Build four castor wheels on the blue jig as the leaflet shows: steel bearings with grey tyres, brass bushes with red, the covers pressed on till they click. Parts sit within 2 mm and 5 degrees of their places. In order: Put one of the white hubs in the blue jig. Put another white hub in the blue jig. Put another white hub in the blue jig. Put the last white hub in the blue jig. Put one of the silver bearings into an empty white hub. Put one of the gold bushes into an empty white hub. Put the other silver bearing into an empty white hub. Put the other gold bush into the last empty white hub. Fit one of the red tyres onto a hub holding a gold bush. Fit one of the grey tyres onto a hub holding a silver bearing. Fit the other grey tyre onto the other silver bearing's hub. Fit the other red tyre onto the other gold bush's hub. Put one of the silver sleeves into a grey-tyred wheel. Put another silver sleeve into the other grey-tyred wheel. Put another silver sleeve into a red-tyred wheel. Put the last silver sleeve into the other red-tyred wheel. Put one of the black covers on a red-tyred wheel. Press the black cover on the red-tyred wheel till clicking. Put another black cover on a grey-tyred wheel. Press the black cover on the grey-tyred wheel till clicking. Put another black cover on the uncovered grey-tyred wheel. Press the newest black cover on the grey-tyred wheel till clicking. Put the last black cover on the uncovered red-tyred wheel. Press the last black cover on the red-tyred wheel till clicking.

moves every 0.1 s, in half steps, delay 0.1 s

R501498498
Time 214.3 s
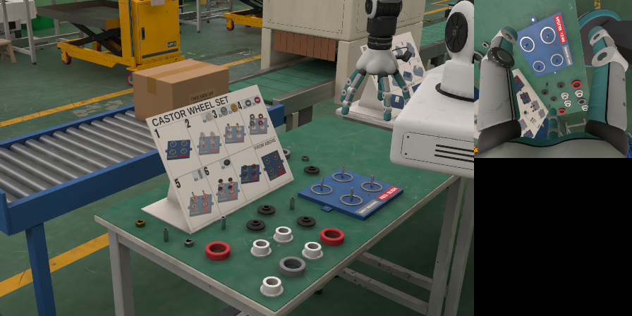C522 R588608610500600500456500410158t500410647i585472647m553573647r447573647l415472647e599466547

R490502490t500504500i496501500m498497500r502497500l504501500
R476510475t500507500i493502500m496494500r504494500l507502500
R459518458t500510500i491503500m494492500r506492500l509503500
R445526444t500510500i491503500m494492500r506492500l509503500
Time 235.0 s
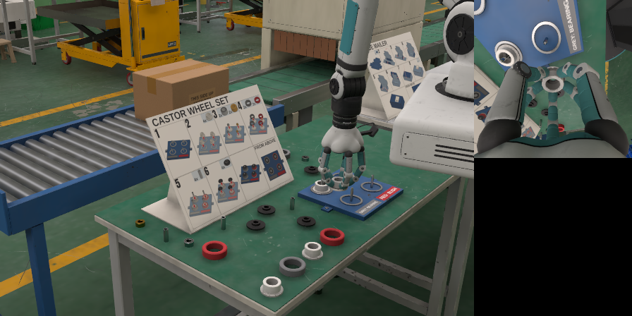C522 R568652591500600499456499410033t500476646i523493646m514520646r485520646l477493646e577490567

R548510540
R531512525
R514508511
R504500501
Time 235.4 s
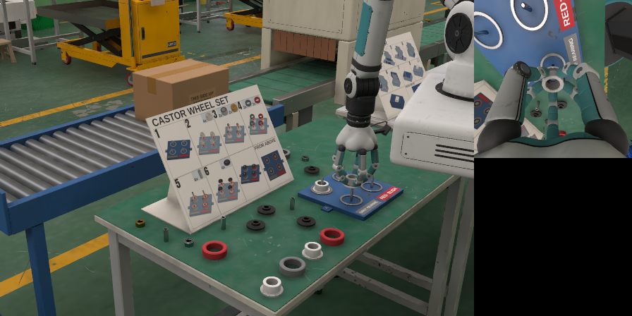C522 R578655600500600500456499410033t500476646i523493646m514520646r485520646l477493646e585494572

hold
hold
hold
hold
hold
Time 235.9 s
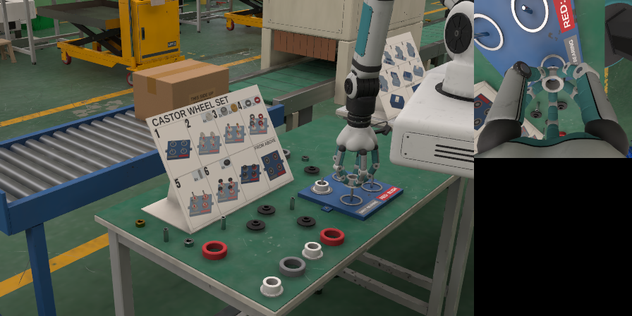C522 R578655600500600500456500410033t500476646i523493646m514520646r485520646l477493646e586494573

R501498496
hold
R500498497
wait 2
R501504498
R501510498
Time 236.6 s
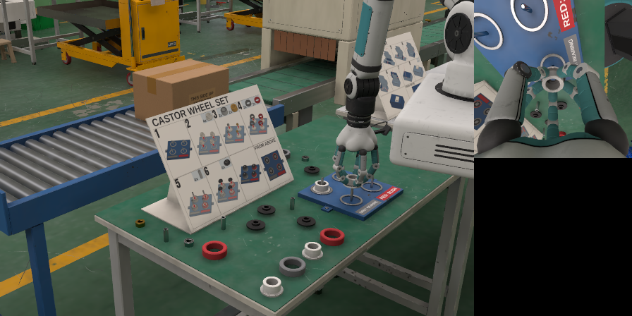C522 R578655599500600500456500410033t500476646i523493646m514520646r485520646l477493646e585494572

R501518498
R501524498t500510495i485504493m493487493l514504493
R501528498
R503530497
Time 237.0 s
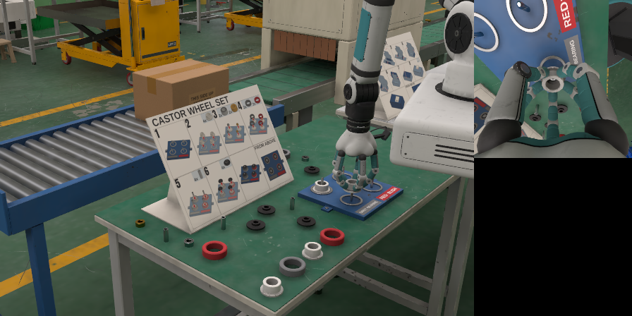C522 R578659599500600500456500410033t500476646i523493646m514520646r485520646l477493646e585498574

R501526498
R501522498
R501518498
R501510498
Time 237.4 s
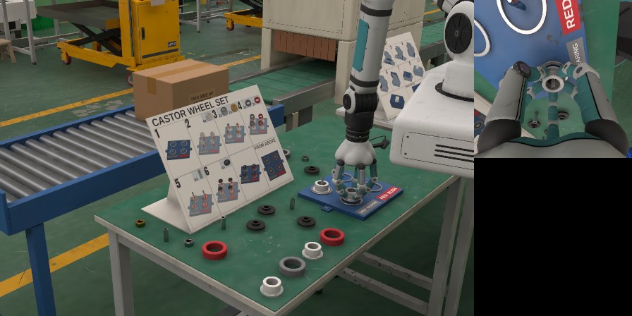C522 R578665599500600500456500410033t500476646i523492647m515519646r486520646l477493646e584503577

R501504498
hold
hold
Rt500505498i492502497m496494497r504494497l507502497
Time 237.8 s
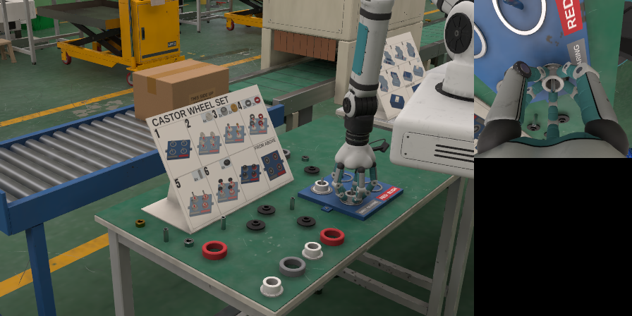C522 R578667599500600500456500410033t500476646i523492647m515519646r486520646l477493646e584505578

Rt500501500i499500500m500499500r500499500l501500500
Rt500499500i501500500m500501500r500501500l499500500
Rr500501500
Rt500499500i501500500m501500500r500501500l499500500
Rt500499500m501501500r499501500
Rt500495500i505498500m503504500r497504500l495498500
Rt500492500i507498500m504506500r496505500l493497500
Rt500494500m503505500r497504500
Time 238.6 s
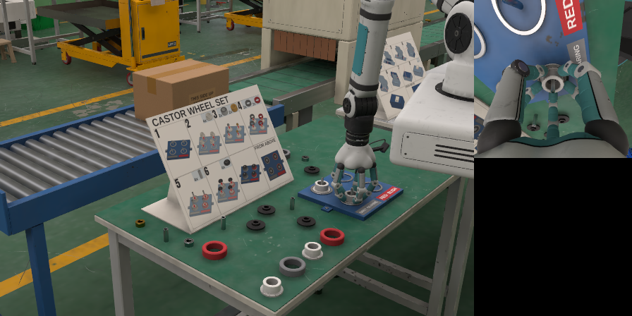C522 R578667599500600500456500410041t500471646i527491647m517523647r483524646l473491646e584505578

Rl497499500
hold
hold
R501486498
R501464498
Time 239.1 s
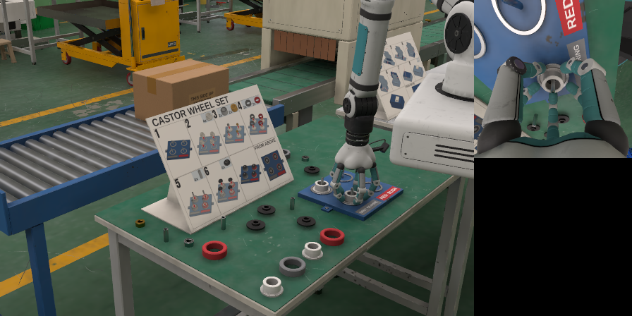C522 R578667599500600500456500410050t500467646i532490647m519527647r481527646l468490646e584505578

R495446488
R486438470
R474448447
R463470425
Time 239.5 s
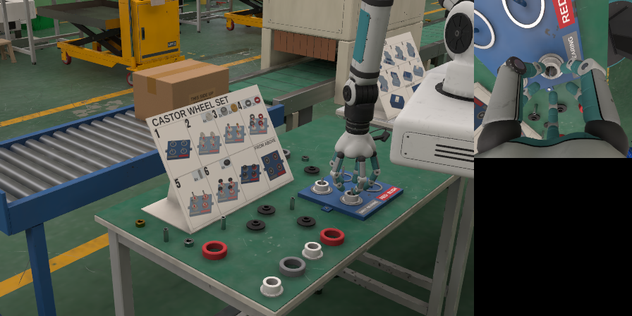C522 R576657597500600500456500410050t500467646i532490647m520527647r481527646l468490646e584495573

R456488415
R455496411
R455498411
R456500412
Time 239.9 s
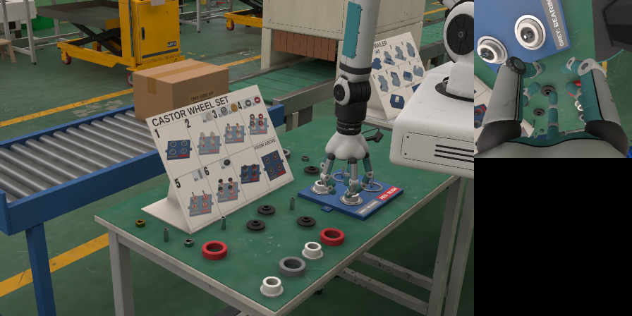C522 R567653579500600500456500410050t500467646i532490647m519527647r481527646l468490646e574489565

R455500413
R455498413
R456500415
R456504415
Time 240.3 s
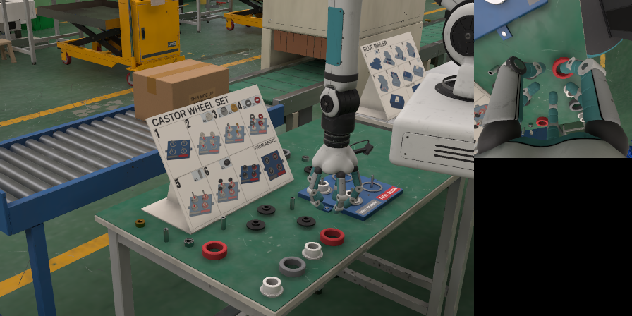C522 R556653559500600500456500410050t500467646i532490647m519527647r481527646l468490646e560489555

R460514420
R465524429
R475530448
R487530471
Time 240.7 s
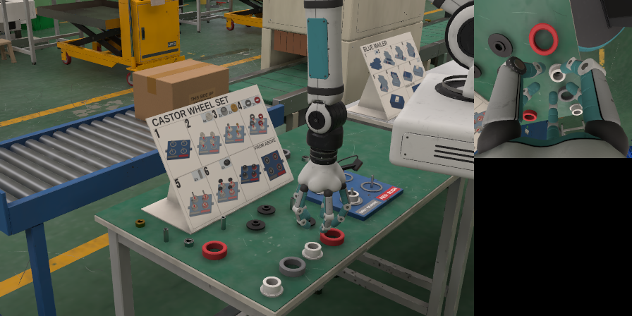C522 R546656541501600500456501410050t500467646i532490647m519527647r481527646l468490646e545492542

R496524489
hold
R502500501
hold
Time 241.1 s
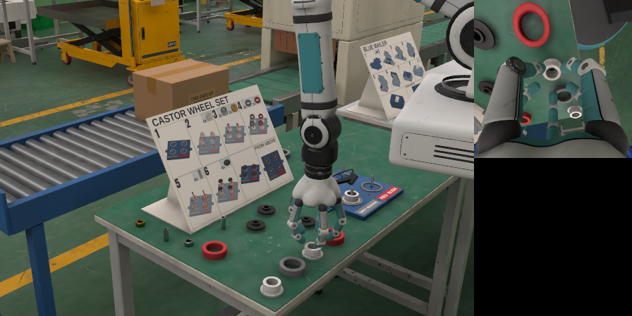C522 R544661537500600500456500410050t500467646i532490647m519527647r481527646l468490646e540497540

hold
hold
hold
R503500503
hold
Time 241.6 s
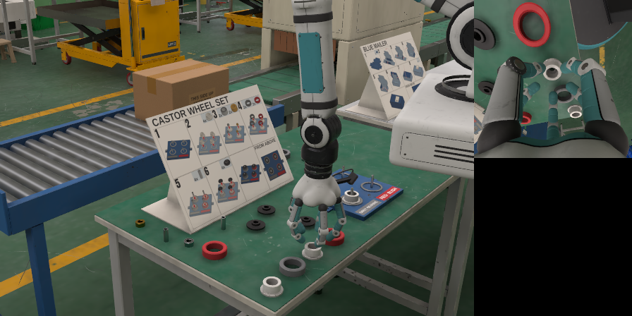C522 R544661538500600500456500410050t500467646i532490647m519527647r481527646l468490646e540497540

hold
hold
R502520501
R503540503
R503538503
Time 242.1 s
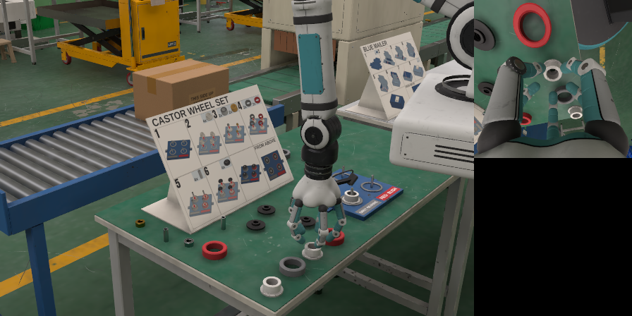C522 R544663538500600500456500410050t500467646i532490647m519527647r481527646l468490646e540499541

R503526500
R502514501
hold
hold
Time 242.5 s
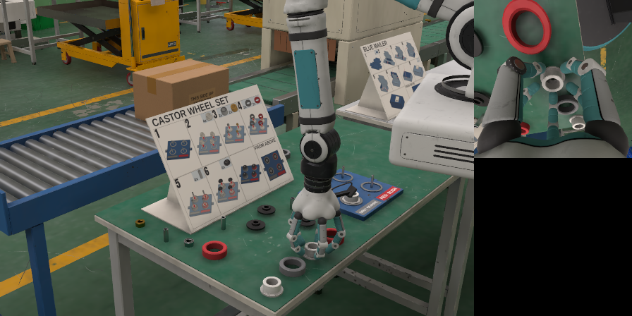C522 R545670538500600500456500410050t500467646i532490647m519527647r481527646l468490646e537506543

hold
Rt500503500i495501499m498497500r501497500l503501500
Rt500505500i494502499m497496500r502496500l504501500
Rm497496500
Rt500505500i495501500m497496500r503496500l504501500
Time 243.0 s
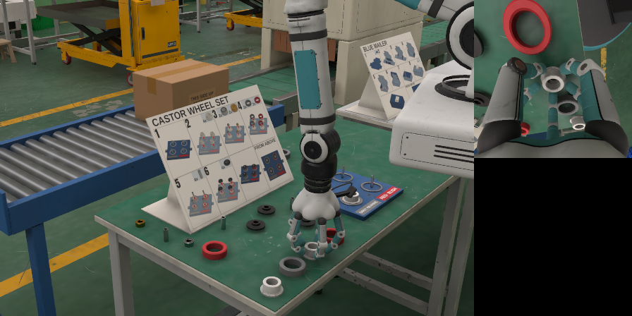C522 R544670538500600500456500410046t500469646i529491647m518525647r482525646l470490646e537506543

Rt500505500i496501500m497496500r503496500l504501500
Ri496501500m497496500l504501500
Rt500505500i496502500m497496500r503496500l504502500
Rt500499500i501500500m500500499r500500499l504502500
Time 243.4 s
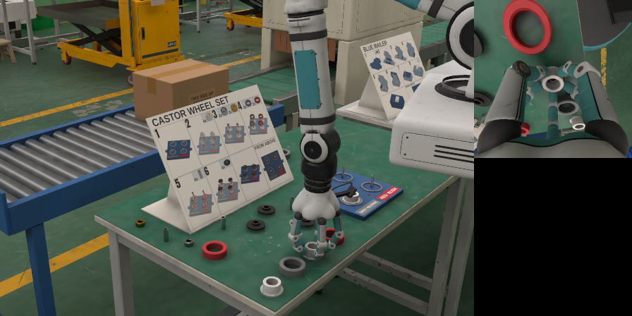C522 R544670538500600500456500410036t500475647i524492647m515521647r484521647l475491646e537506543

Rt500502499i497501498m497496498r503497498l503501499
Rt500507497i491503496m494491495r506492496l508502496
Rt500509496i488504495m492489495r507490495l510503495
Rm493490495
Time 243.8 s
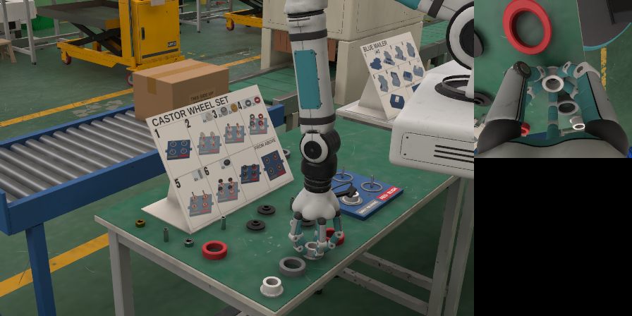C522 R544670538500600500456500410033t500476647i523492646m515520647r485520646l476492646e537506543

R503486500m493491495
R503464500
R508442509
R515426526
